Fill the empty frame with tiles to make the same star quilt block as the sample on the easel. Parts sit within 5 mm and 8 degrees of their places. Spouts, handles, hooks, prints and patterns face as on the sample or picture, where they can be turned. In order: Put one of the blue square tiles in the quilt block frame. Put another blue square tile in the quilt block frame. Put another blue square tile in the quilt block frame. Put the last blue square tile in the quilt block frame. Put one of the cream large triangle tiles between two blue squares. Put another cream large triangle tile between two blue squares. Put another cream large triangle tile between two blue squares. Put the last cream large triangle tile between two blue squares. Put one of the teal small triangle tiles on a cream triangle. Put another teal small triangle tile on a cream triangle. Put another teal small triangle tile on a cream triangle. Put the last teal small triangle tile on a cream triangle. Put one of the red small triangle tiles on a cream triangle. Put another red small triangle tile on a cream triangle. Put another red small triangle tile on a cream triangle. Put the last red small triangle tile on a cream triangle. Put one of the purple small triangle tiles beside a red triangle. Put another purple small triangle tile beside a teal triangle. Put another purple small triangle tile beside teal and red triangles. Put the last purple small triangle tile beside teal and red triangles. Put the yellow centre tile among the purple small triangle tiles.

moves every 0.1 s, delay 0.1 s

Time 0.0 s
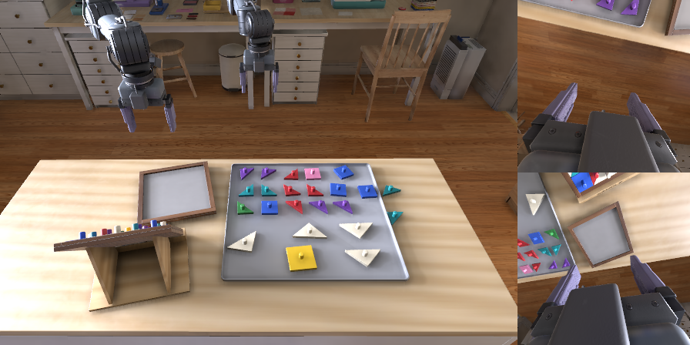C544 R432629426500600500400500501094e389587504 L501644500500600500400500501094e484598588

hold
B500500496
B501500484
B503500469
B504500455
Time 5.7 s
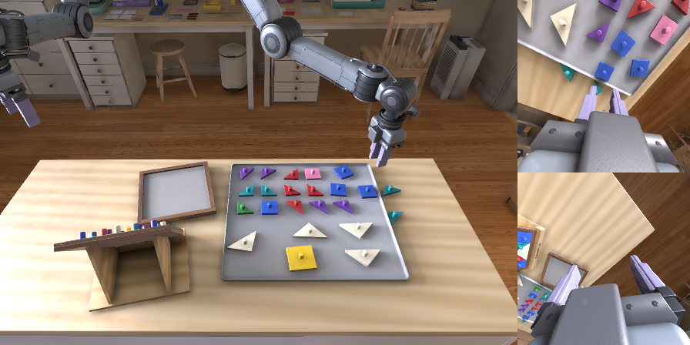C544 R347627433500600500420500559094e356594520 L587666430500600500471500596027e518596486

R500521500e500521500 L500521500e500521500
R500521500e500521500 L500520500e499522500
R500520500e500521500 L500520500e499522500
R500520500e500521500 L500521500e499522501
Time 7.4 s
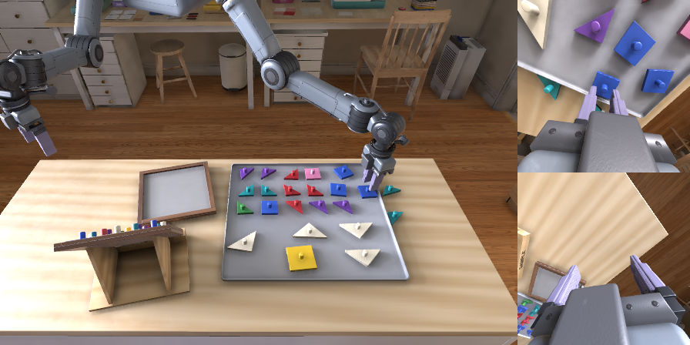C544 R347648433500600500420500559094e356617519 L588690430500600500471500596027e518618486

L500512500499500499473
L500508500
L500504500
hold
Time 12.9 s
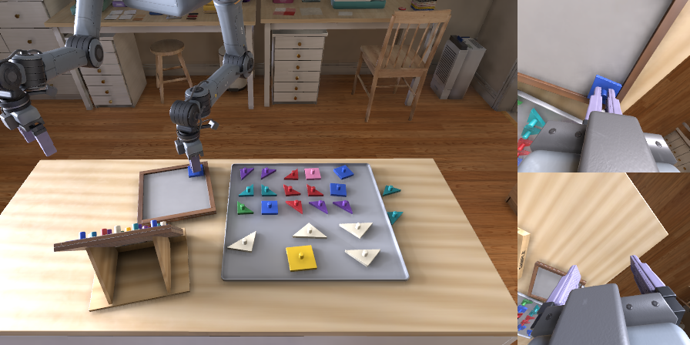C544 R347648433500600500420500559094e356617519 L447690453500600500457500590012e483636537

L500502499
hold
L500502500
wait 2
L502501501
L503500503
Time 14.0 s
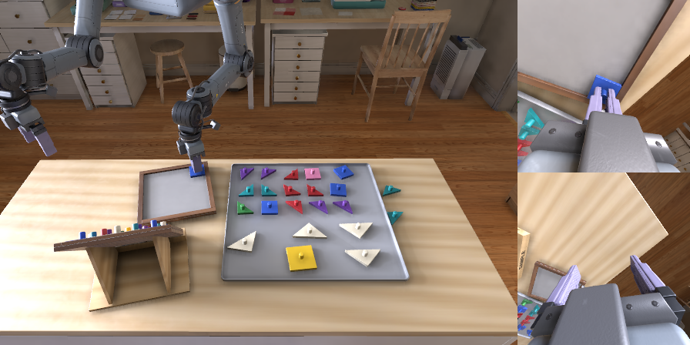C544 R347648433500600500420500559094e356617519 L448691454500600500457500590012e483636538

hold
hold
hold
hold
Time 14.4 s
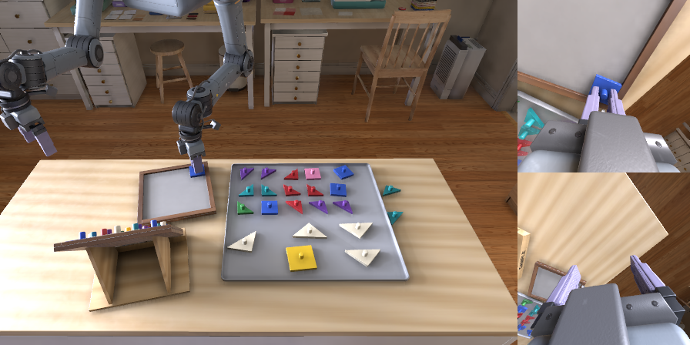C544 R347648433500600500420500559094e356617519 L449691454500600500457500590020e483636538

hold
L500497500
L501493500
L503490500
L507489499500500500507
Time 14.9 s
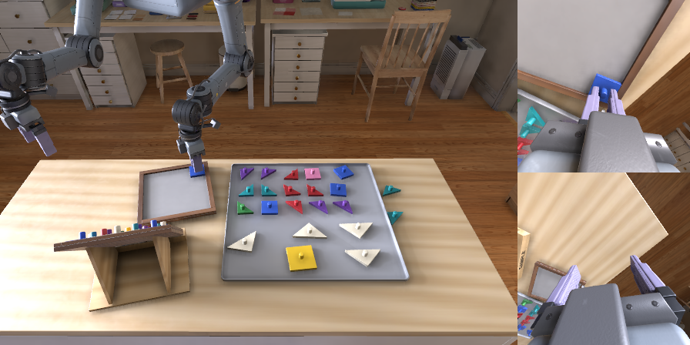C544 R347648433500600500420500559094e356617519 L449688454500600500457500590020e483636538

L516489497
L526490496
L537493494500501500500
L546496492e488500502
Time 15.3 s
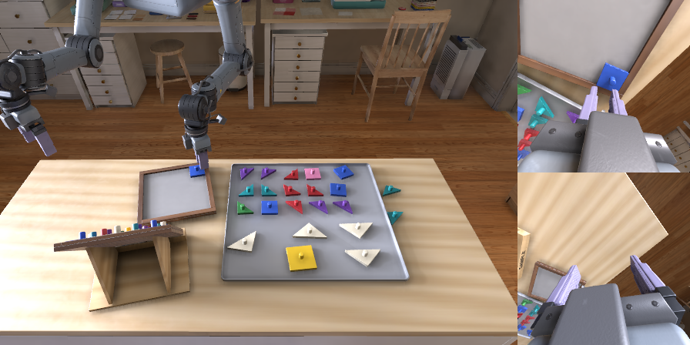C544 R347648433500600500420500559094e356617519 L461684452500600500458500591027e480636541

L551498490500502500500e487502497
L554499490e486503492
L554500490500502499500e487503487
L554500490500503499500e491503481
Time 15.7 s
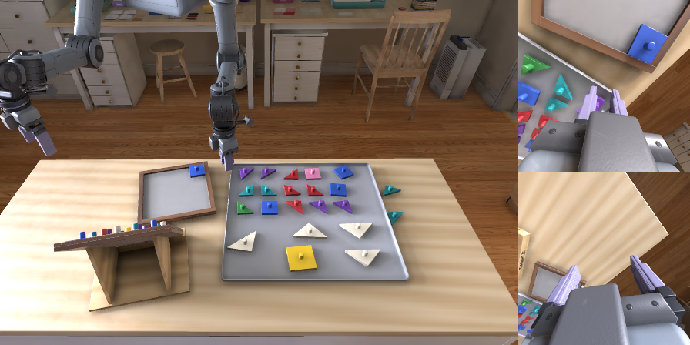C544 R347648433500600500420500559094e356617519 L484683448500600500460500592027e473637537

L554500490500503500500e496504477
L554500490500503499500e501504474
L554500490500504499500e505503472
L554499490500504499500
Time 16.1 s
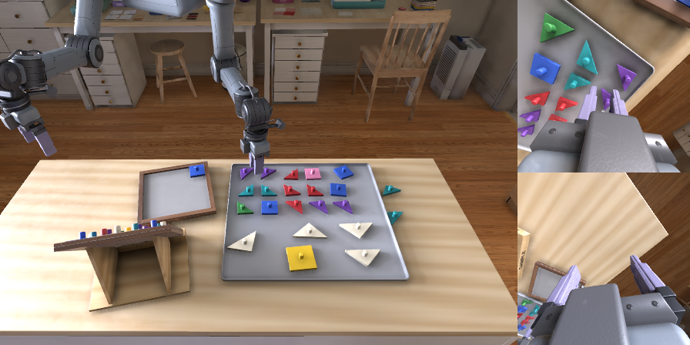C544 R347648433500600500420500559094e356617520 L505683444500600500465500593027e471638526

L554499489500504499500
L554500490500504499500
L554502490500503500500
L554504490500502500500
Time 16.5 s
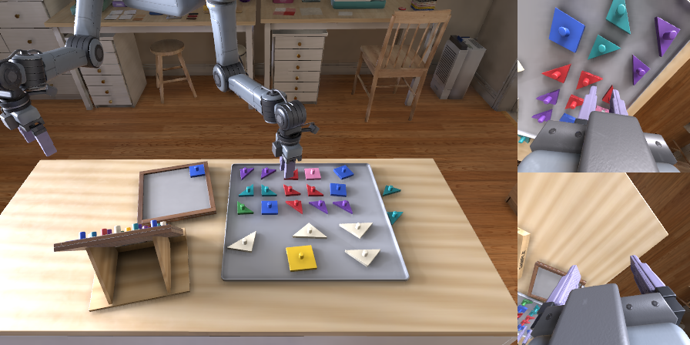C544 R347648433500600500420500559094e356617520 L529684440500600500470499596027e479638512

L553504490499502499500
L552505491499502499500
L548505492500502499500
L542504492
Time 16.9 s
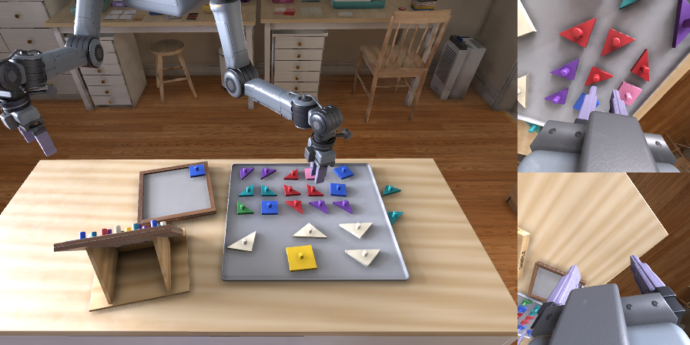C544 R347648433500600500420500559094e356617520 L554686435499600500474500597027e492634500

L531503494
L519503497
L509502498
L502500499500501500500
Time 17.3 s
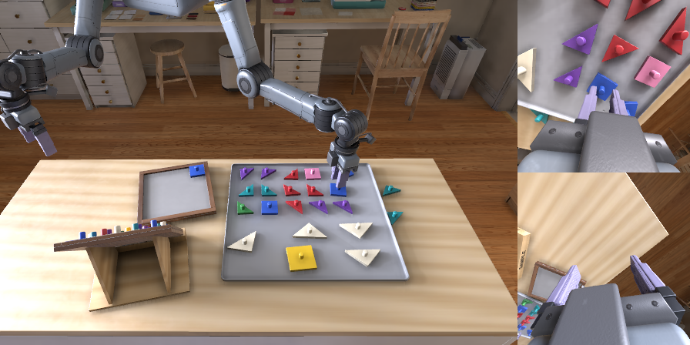C544 R347648433500600500420500559094e356617520 L564687433500600500474500597027e499631496

hold
hold
L500506501
L500511500
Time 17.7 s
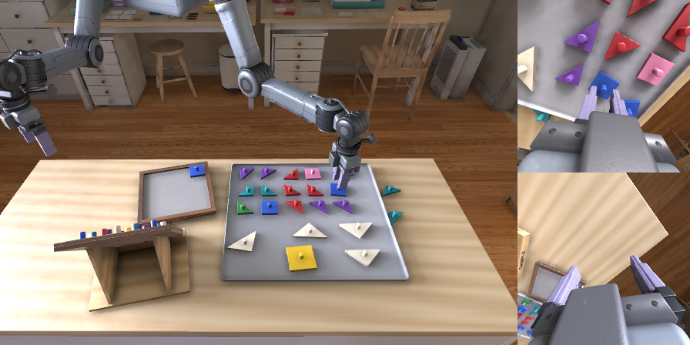C544 R347648433500600500420500559094e356617519 L564687433500600500475500597027e499631496

L500513500
L500511500500500500473
L500507500
L500503500
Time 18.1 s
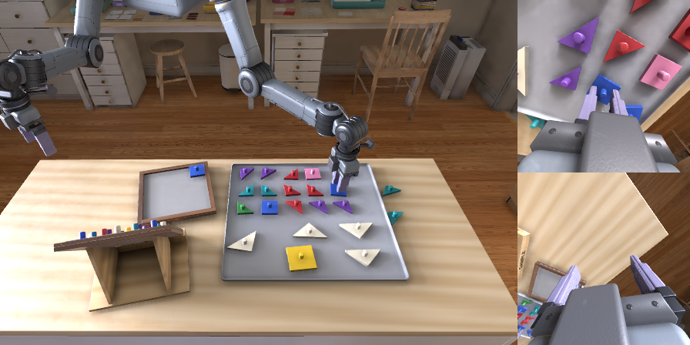C544 R347648433500600500420500559094e356617519 L564693433500600500475500597027e500631496

hold
L499501500
hold
hold
hold
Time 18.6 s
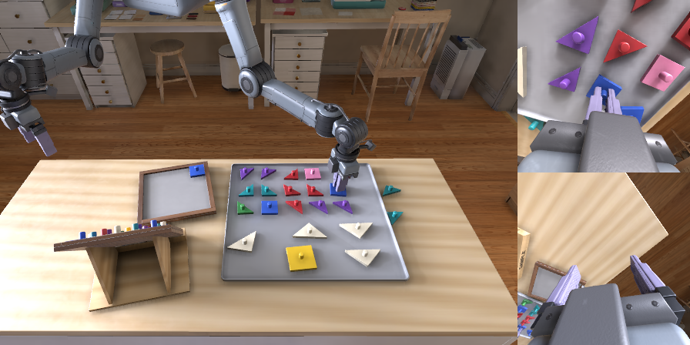C544 R347648433500600500420500559094e356617519 L564693433500600500475500597012e500631496

hold
L499495500
L498489500
L494483499
L486480497500499500500
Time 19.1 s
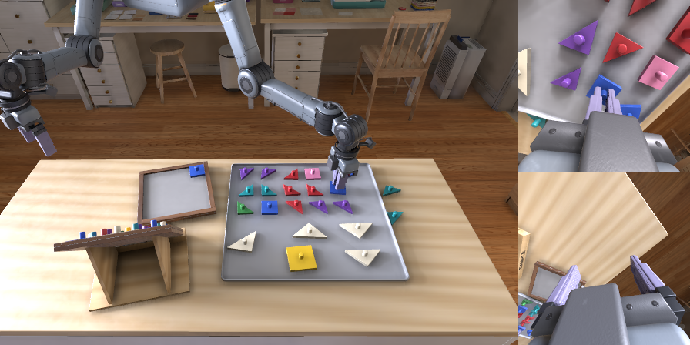C544 R347648433500600500420500559094e356617520 L563689433500600500475500597012e498632496

L474481496500498500500
L464484495500498500500
L455489494500497500500
L450493493500496500500
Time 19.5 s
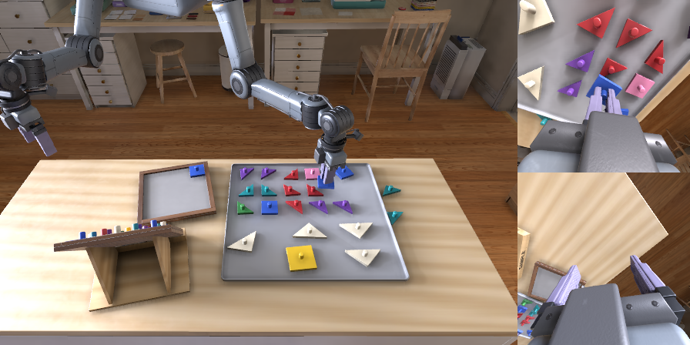C544 R347648433500600500420500559094e356617519 L548681431501600500471500596012e490635500

L447497492500496501500
L447500492500496501500
L447500492500494500500
L447500493500493500500e491503515
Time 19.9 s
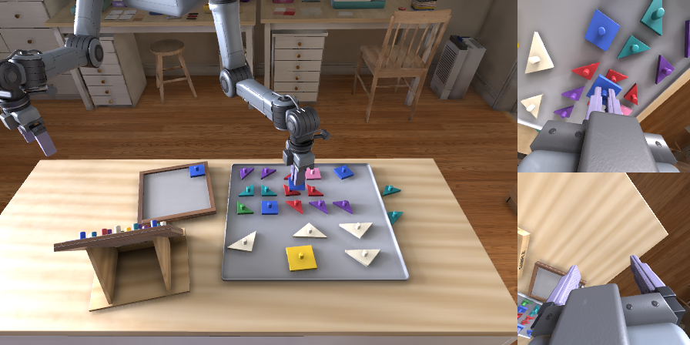C544 R347648433500600500420500559094e356617519 L524680427501600500464501593012e481637507

L448501492500494501500e494502512
L447501492500493501500e494502508
L447500492500493501500
L447500492500493500500
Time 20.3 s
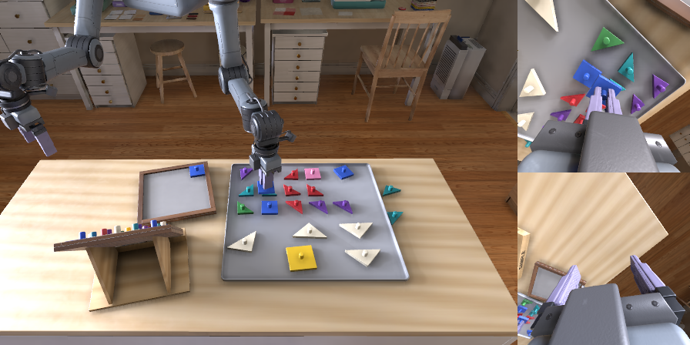C544 R347648433500600500420500559094e356617519 L500681424500600500454500589012e479638511

L447501492500494500500
L447502492500495501500
L447503492500495501500
L448503492500496500500
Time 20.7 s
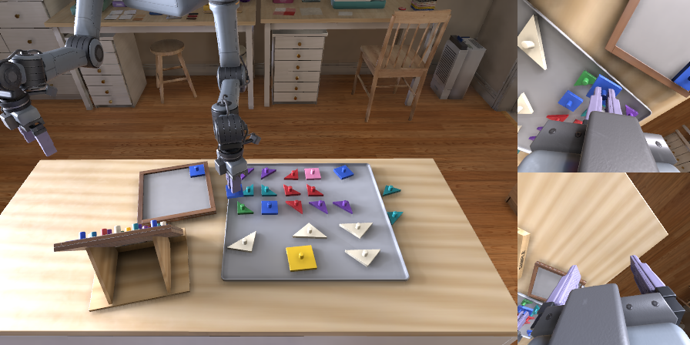C544 R347648433500600500420500559094e356617519 L476681421500600500447500585012e478638510

L454503493500497500500
L460502494500497501500
L470502496
L480501497500499500500
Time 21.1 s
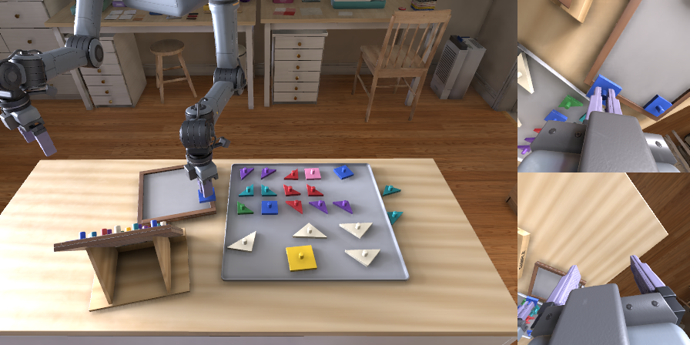C544 R347648433500600500420500559094e356617519 L457683418500600500443500582012e475638506

L491501499
hold
L500500500
hold
L500501499
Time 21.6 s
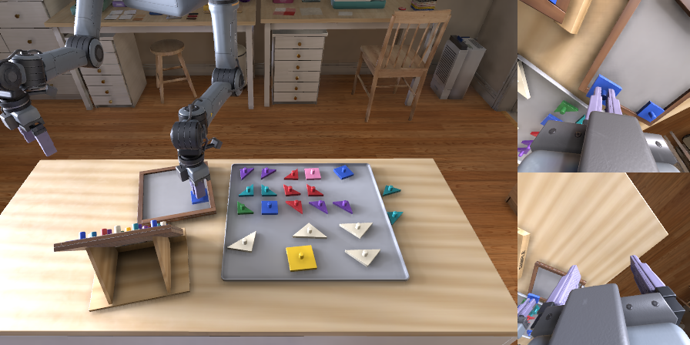C544 R347648433500600500420500559094e356617519 L456683418500600500443500582012e475637505

L500506500
L500511500
L500513500
L500512500
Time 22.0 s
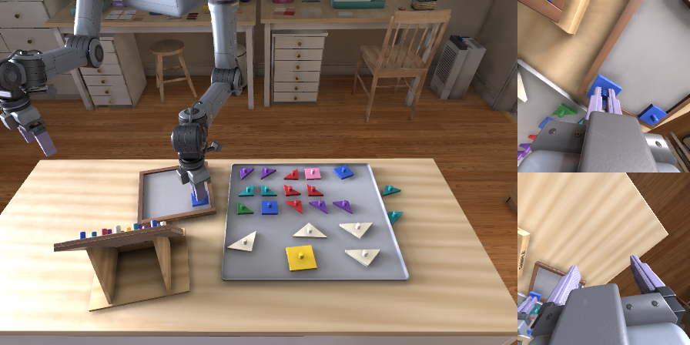C544 R347648433500600500420500559094e356617519 L456687418500600500443500582012e474638506

L501510499
L502507499
L503503498
L502502498500500501510
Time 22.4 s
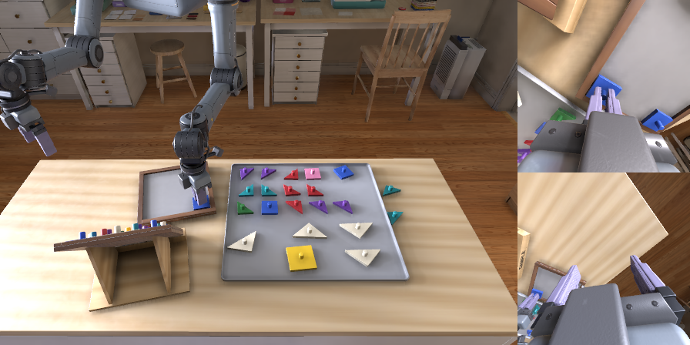C544 R347648433500600500420500559094e356617519 L456690417500600500443500582012e474638506

L501501499500500501508
hold
hold
hold
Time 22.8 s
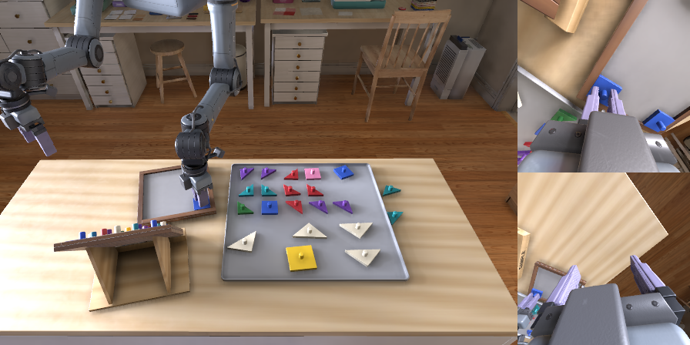C544 R347648433500600500420500559094e356617519 L457690417500600500443500582020e473638506

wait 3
L500496500
L500493500
L502491501
L506489502500500499507
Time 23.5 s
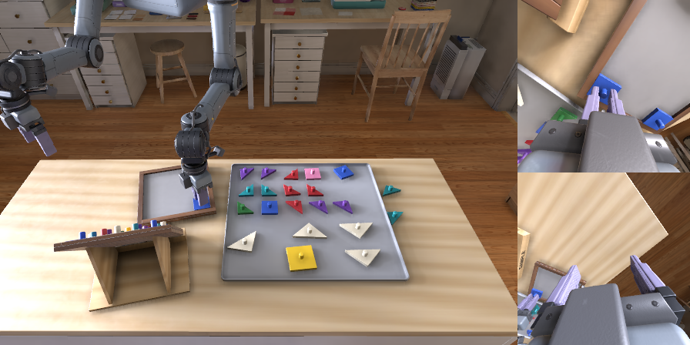C544 R347648433500600500420500559094e356617519 L457688417500600500443500582020e474638506

L515489505
L524490507500500500500
L533493511
L541496513
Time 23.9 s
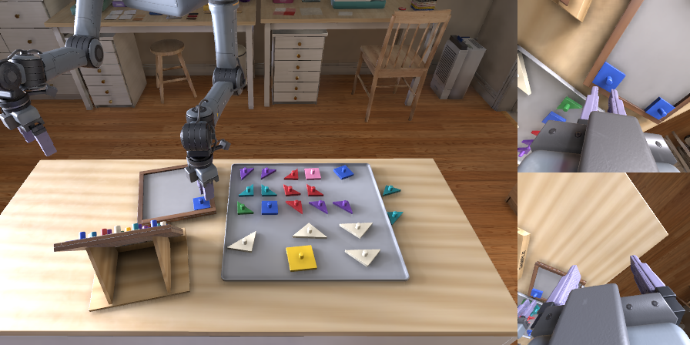C544 R347648433500600500420500559094e356617519 L467683420500600500443500582027e476638510

L546499515
L548500516
L549501516
L549500515
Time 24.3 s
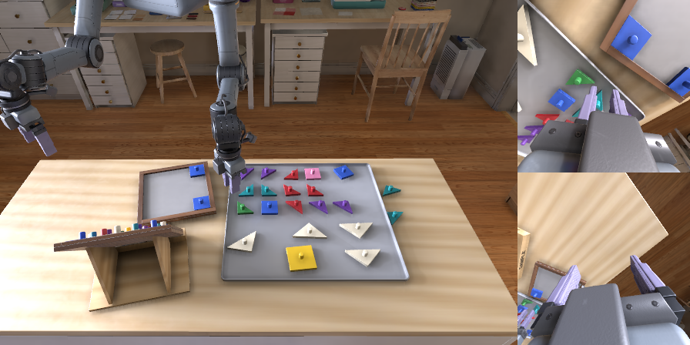C544 R347648433500600500420500559094e356617519 L485683426500600500443500582027e477638516

L549500515
L549500516
L548500516
L548500515
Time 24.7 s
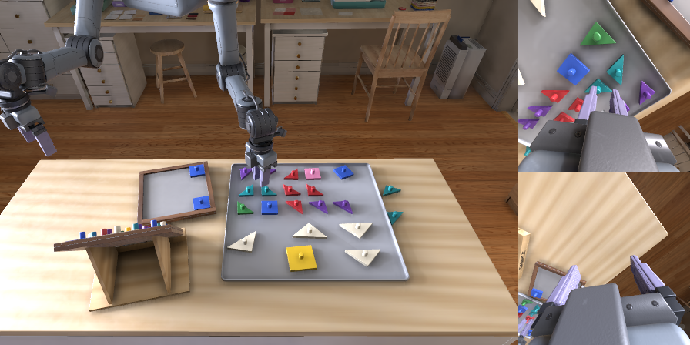C544 R347648433500600500420500559094e356617519 L510683434500600500443500582027e477639518

L549500515
L549500515
L548500516
L549500516
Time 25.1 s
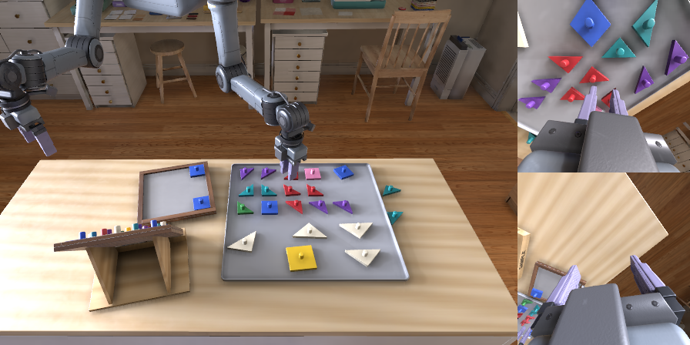C544 R347648433500600500420500559094e356617519 L529683440499600500443500582027e479638514

L549502515
L549503515
L549505516
L547505515
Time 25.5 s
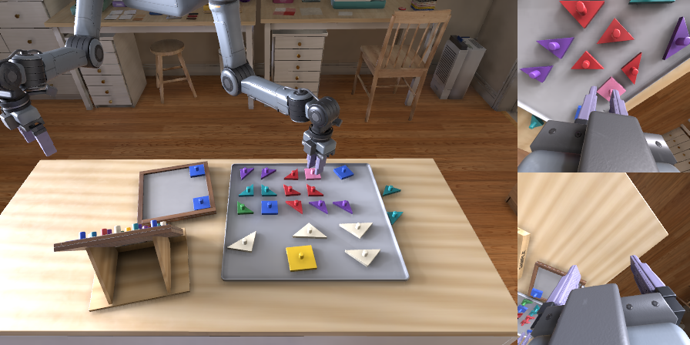C544 R347648433500600500420500559094e356617519 L551684447500600500443500582027e487637508

L542505513
L536505511
L526504509
L517502506
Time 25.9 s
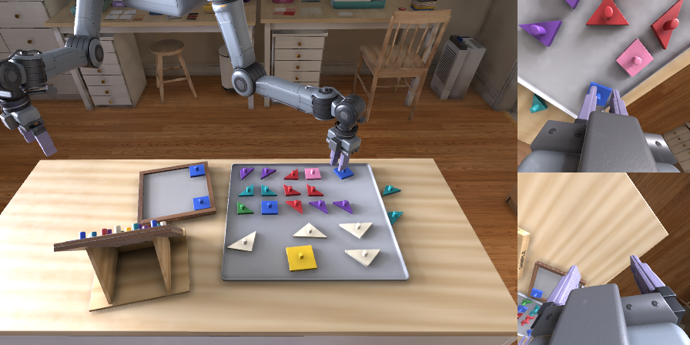C544 R347648433500600500420500559094e356617519 L570687453500600500443500582027e496634504

L509501503
hold
hold
hold
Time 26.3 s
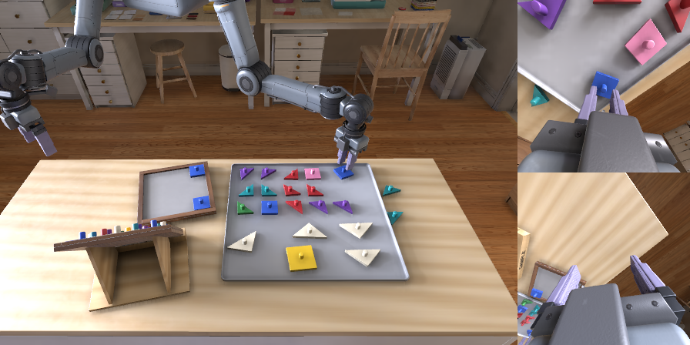C544 R347648433500600500420500559094e356617519 L572687453500600500443500582027e497634504

L499506500
L500511500
L500513500
L500511499500500500473
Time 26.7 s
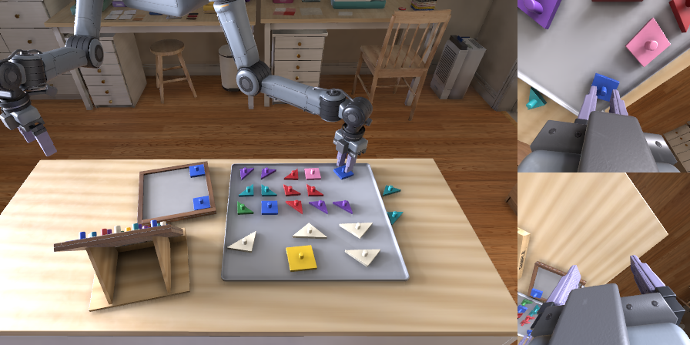C544 R347648433500600500420500559094e356617519 L572691453500600500443500582027e497634504

L500507499
hold
L500501500
hold
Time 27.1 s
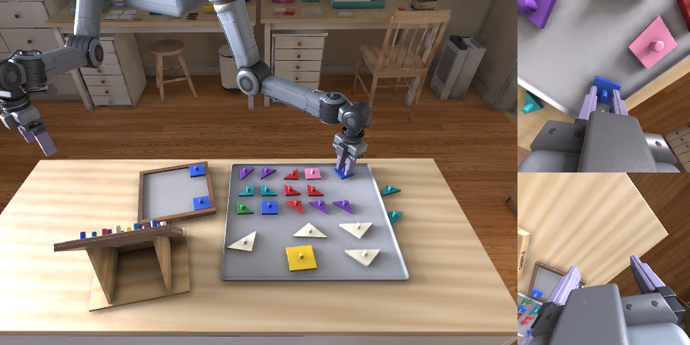C544 R347648433500600500420500559094e356617519 L572693453500600500443500582019e497634504

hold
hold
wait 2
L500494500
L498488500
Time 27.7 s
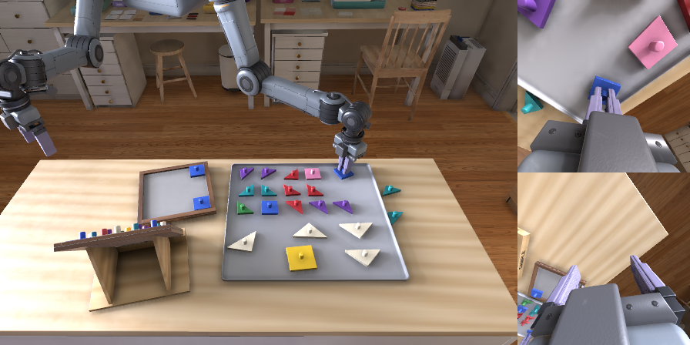C544 R347648433500600500420500559094e356617519 L572692453500600500443500582012e497634504

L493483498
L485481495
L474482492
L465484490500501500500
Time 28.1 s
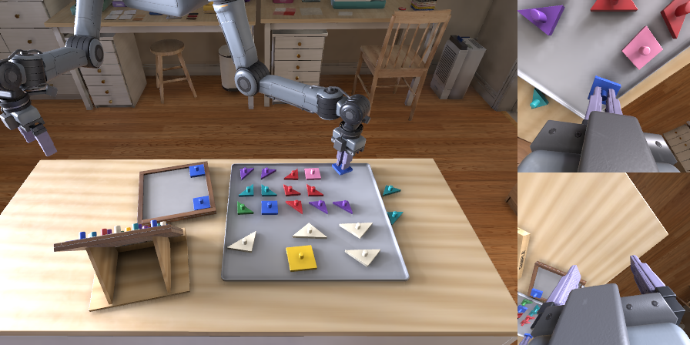C544 R347648433500600500420500559094e356617519 L567685452500600500443500582013e493635505

L456489488e479506513
L451493486500501501500e479505515
L449497485
L448500485500502500500
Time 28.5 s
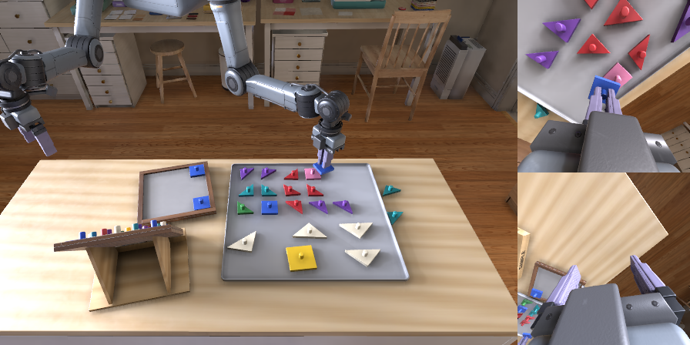C544 R347648433500600500420500559094e356617519 L544680445500600500444500583012e484638512

L448501485500502500500
L448500485500502501500
L449500484500502501500
L449500484500503501500
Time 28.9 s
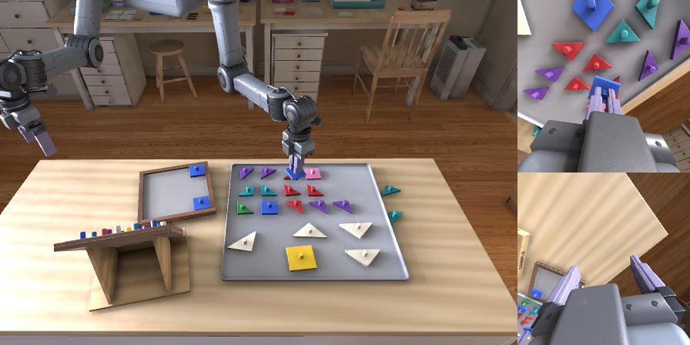C544 R347648433500600500420500559094e356617519 L524681440500600500447500585012e478638517

L449500485500503500500
L448500485500503500500
L448500484500503501500
L449500484500503501500
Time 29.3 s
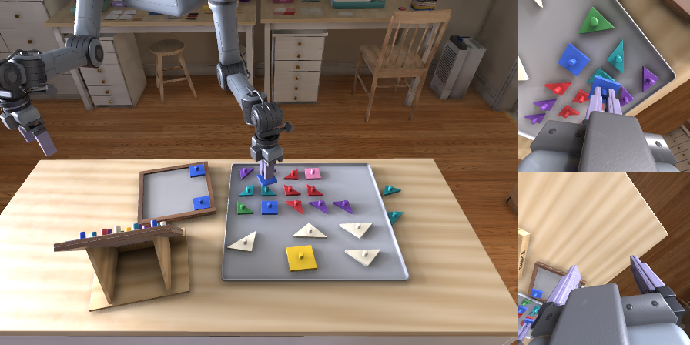C544 R347648433500600500420500559094e356617519 L501681433501600500450500587012e477638519

L449500485499503501500
L448500485499503500500
L448500484500503500500
L449500484500503501500
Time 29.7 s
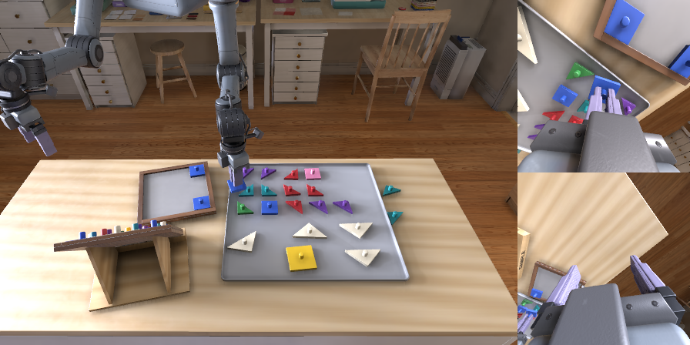C544 R347648433500600500420500559094e356617519 L475681425501600500455500589012e477638515

L448500484500503501500
L448500485
L449500485500502500500
L449501484500502501500
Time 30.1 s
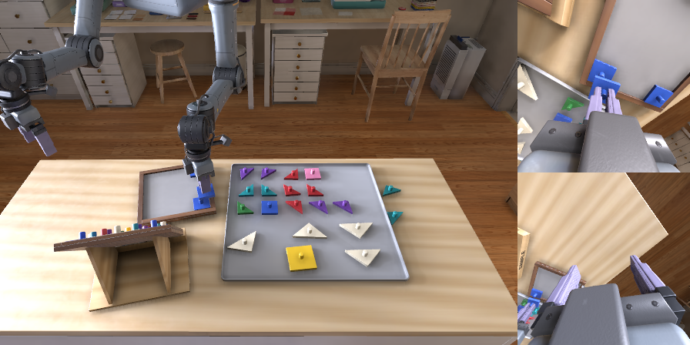C544 R347648433500600500420500559094e356617519 L451681419501600500458500591012e474637506

L448503484500502501500
L449503485
L454503487499501500500
L460502489
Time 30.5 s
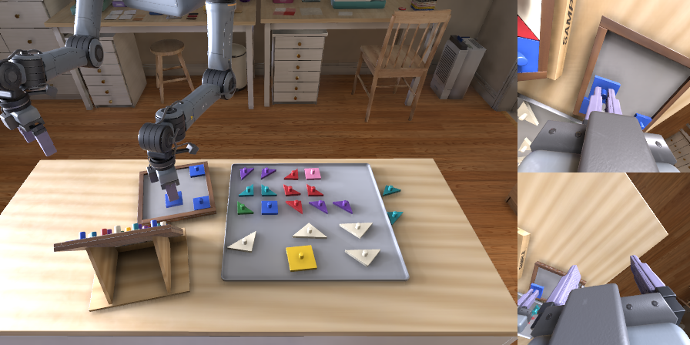C544 R347648433500600500420500559094e356617520 L432682413500600500460500592012e465634495

L470502492500501501500
L480501494
L491501497
hold
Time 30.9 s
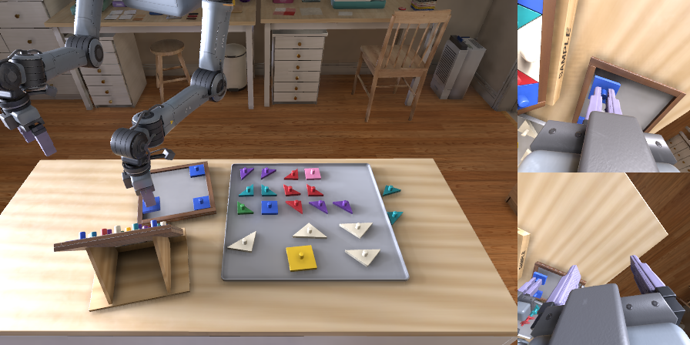C544 R347648433500600500420500559094e356617519 L420683410500600500461500592012e460632490

hold
hold
L501501501500501500500
L502503501
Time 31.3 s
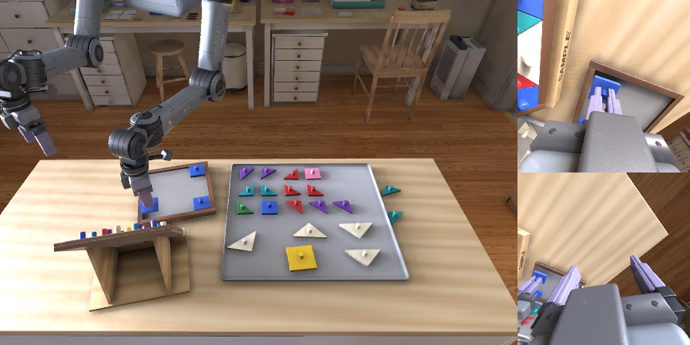C544 R347648433500600500420500559094e356617519 L420683410500600500462500592012e461632491

L501507501500501500500
L500510500
L500510500
L500508500
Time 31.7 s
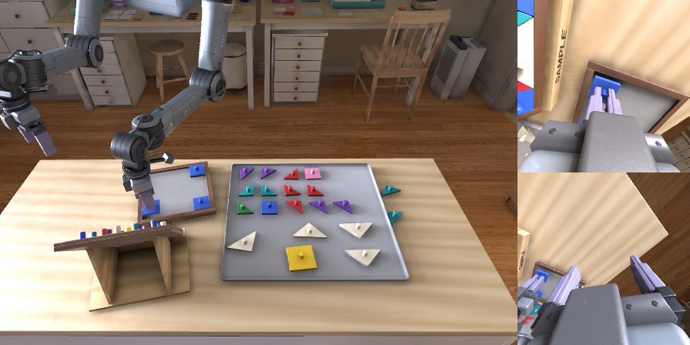C544 R347648433500600500420500559094e356617519 L420687410500600500462500593012e460633491

L500506500
L500505500
L500504500
L500503500
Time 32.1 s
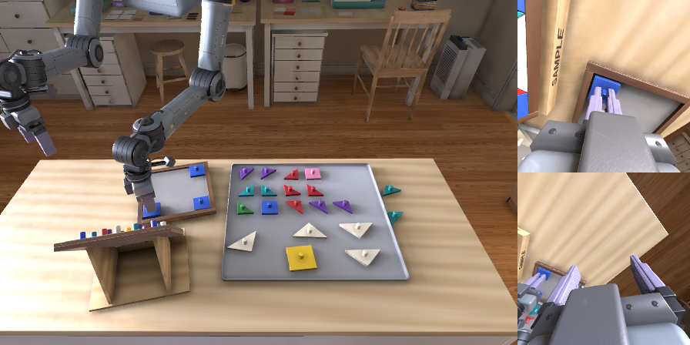C544 R347648433500600500420500559094e356617519 L420689410500600500462500593012e460633491

hold
hold
hold
L499499498
L498499497
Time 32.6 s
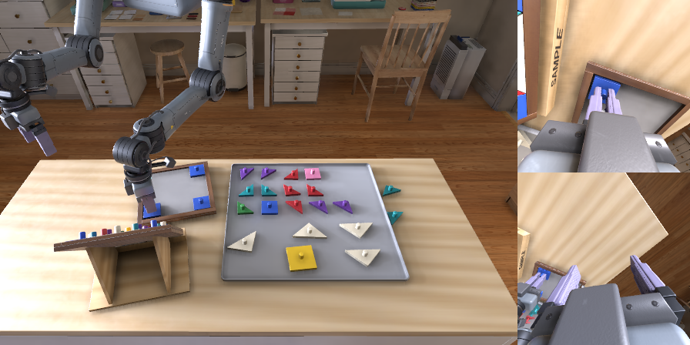C544 R347648433500600500420500559094e356617519 L420689409500600500462500593012e460632491

L498499497
L498500498500500500510
L499500498500500500508
hold
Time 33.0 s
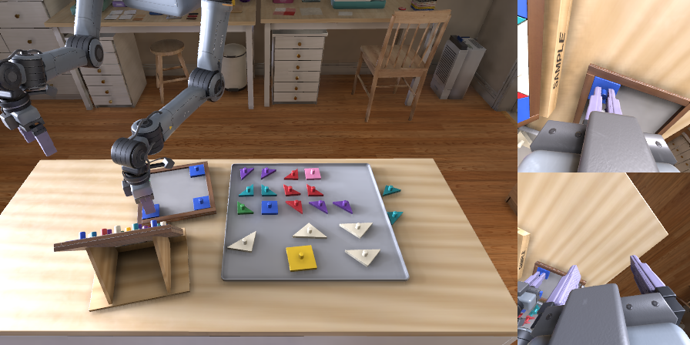C544 R347648433500600500420500559094e356617519 L419689409500600500462500593012e459632490

hold
hold
L500500500
hold
